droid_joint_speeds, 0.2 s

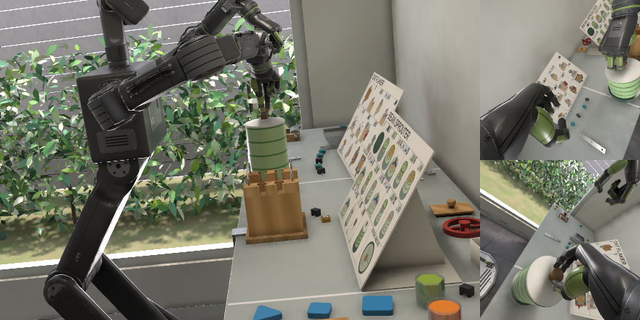R joints 113 30 -99 104 119 -53 -15, 413 14 254, 0 0 -100, 12 99 0, 22, tips 14 27 124, 24 64 125, 5 64 124, -10 40 58, -21 40 53. L joints 121 64 -84 104 104 -83 15, 442 258 375, -1 0 -100, -87 50 1, 14, tips 17 -27 106, 17 -67 107, 7 -43 74, -10 -40 66, -21 -39 59. Torso joints 446. Base. Camera 488 -1761 583, -9 96 -26, 99 6 -13

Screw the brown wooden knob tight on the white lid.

[0.80, -0.11, -0.80, 0.54, -0.86, 0.69, 2.29, 0.93, 0.000, 0.000, 0.000, 0.000, 0.000, 0.000, 0.000, 0.000, 0.000, 0.000, 0.000, 0.000, 0.000, 0.000, 0.000, -0.01, 0.00, 0.00, 0.00, 0.00, 0.01, 0.00, 0.86, 0.000, 0.000, 0.000, 0.000, 0.000, 0.000, 0.000, 0.000, 0.000, 0.000, 0.000, 0.000, 0.000, 0.000, 0.000, 0.003, 0.000, 0.000, 0.00]
